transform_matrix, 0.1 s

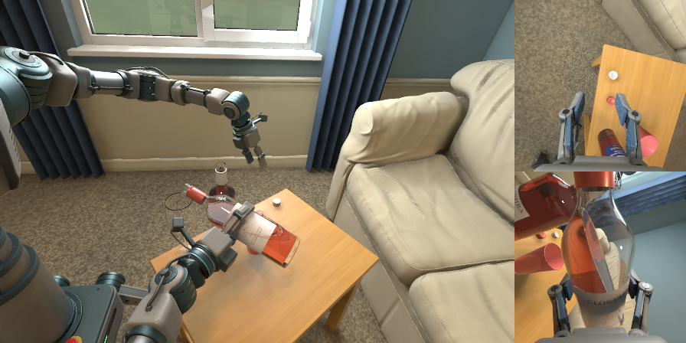R 548 58 721, 62 79 -4, 22 -13 97, 72. L 610 379 662, 33 3 -94, 64 -75 19, 52. Camera 517 -371 1174, 10 80 -59, 99 -10 4
right matrix: -0.757 0.216 0.617 0.548 0.606 -0.125 0.786 0.058 0.247 0.968 -0.036 0.721; gripper: 0.072
left matrix: 0.697 0.638 0.327 0.610 0.666 -0.745 0.033 0.379 0.265 0.195 -0.944 0.662; gripper: 0.052

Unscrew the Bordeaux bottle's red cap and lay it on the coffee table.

right matrix: -0.765 0.179 0.619 0.545 0.610 -0.105 0.785 0.057 0.205 0.978 -0.029 0.721; gripper: 0.062
left matrix: 0.697 0.637 0.328 0.610 0.666 -0.746 0.033 0.378 0.266 0.195 -0.944 0.663
